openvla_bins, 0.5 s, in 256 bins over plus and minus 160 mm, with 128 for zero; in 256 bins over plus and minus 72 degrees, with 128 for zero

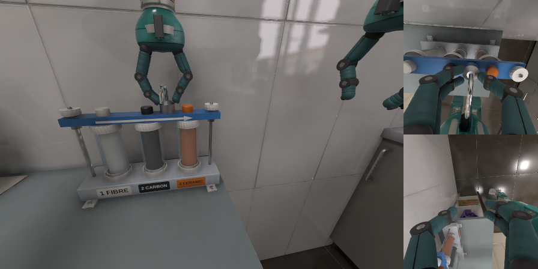R 272 -65 230, 0 92 40, 14 39 -91, 50, tips 0 -34 146, 12 34 147, -12 33 147. L -78 -84 318, 0 92 39, 98 -7 17, 23, tips 0 21 145, 12 -20 146, -12 -20 147. Base. Camera 1074, 0 -92 -39

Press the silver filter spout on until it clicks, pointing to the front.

128 128 128 128 128 128 101 128 128 128 128 128 128 128 128 128 128 119 124 128 128 128 101 128 140 128 128 115 128 128 115 128 128 128 128
